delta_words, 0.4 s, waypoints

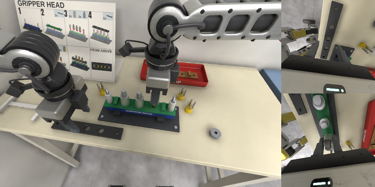R 43 290 240, 0 100 1, 16 -1 99, 27. L -175 327 187, 0 100 0, 16 0 99, 58. Base. Head 1 49. Camera 1250, 0 76 65, 100 0 0

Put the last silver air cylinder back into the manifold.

R right 1 down 11 close 27 L left 1 down 26 away 1 B500500500
